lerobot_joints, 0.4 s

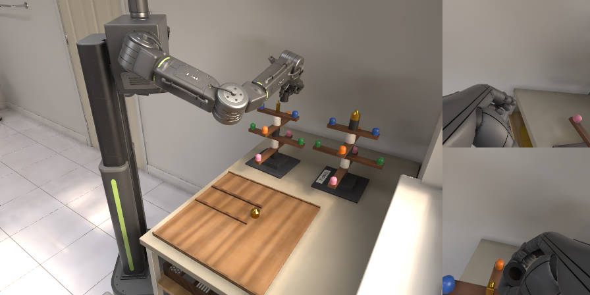R joints 63 26 -56 83 77 -64 18, 578 -9 333, -25 36 -90, 82 58 0, 23, tips 13 20 104, 20 55 105, 5 56 105, -8 36 47, -18 35 43. L joints -40 14 13 134 21 -36 76, 371 259 200, 61 -61 -51, -63 -76 16, 81, tips 13 10 103, 18 -89 104, 3 -90 105, -11 -90 102, -24 -88 86. Torso joints 877. Base. Camera 257 -1151 742, 5 87 -49, 100 -6 -1
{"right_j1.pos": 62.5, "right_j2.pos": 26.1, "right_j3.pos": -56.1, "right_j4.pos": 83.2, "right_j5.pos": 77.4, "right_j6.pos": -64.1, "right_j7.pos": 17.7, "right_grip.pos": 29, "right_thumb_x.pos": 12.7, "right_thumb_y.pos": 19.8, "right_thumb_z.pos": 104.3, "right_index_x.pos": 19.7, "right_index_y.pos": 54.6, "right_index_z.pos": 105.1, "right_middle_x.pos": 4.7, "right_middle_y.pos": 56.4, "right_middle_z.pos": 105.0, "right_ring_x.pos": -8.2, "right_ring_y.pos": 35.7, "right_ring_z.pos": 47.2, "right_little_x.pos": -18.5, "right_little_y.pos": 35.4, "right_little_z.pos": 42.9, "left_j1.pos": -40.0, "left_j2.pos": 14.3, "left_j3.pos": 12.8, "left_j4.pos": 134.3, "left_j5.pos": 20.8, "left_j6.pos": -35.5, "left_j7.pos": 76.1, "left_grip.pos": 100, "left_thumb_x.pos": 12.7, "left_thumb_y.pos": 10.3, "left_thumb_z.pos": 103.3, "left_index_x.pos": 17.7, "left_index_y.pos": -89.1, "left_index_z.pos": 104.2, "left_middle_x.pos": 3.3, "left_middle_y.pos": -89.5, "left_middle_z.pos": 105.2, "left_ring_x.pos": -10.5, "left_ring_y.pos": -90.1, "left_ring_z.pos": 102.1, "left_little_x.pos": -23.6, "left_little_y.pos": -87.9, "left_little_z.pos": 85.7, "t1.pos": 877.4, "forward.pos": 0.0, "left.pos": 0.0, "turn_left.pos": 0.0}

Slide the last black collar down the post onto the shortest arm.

{"right_j1.pos": 61.7, "right_j2.pos": 25.0, "right_j3.pos": -58.4, "right_j4.pos": 87.3, "right_j5.pos": 72.3, "right_j6.pos": -63.2, "right_j7.pos": 22.4, "right_grip.pos": 10, "right_thumb_x.pos": 13.2, "right_thumb_y.pos": 35.8, "right_thumb_z.pos": 100.2, "right_index_x.pos": 18.7, "right_index_y.pos": 47.5, "right_index_z.pos": 103.2, "right_middle_x.pos": 4.5, "right_middle_y.pos": 47.9, "right_middle_z.pos": 102.2, "right_ring_x.pos": -8.3, "right_ring_y.pos": 35.0, "right_ring_z.pos": 47.8, "right_little_x.pos": -18.3, "right_little_y.pos": 35.5, "right_little_z.pos": 43.0, "left_j1.pos": -40.0, "left_j2.pos": 14.3, "left_j3.pos": 12.8, "left_j4.pos": 134.3, "left_j5.pos": 20.8, "left_j6.pos": -35.6, "left_j7.pos": 76.1, "left_grip.pos": 100, "left_thumb_x.pos": 12.7, "left_thumb_y.pos": 10.3, "left_thumb_z.pos": 103.3, "left_index_x.pos": 17.7, "left_index_y.pos": -89.0, "left_index_z.pos": 104.3, "left_middle_x.pos": 3.3, "left_middle_y.pos": -89.5, "left_middle_z.pos": 105.2, "left_ring_x.pos": -10.5, "left_ring_y.pos": -90.1, "left_ring_z.pos": 102.1, "left_little_x.pos": -23.6, "left_little_y.pos": -87.9, "left_little_z.pos": 85.7, "t1.pos": 877.4, "forward.pos": 0.0, "left.pos": 0.0, "turn_left.pos": 0.0}
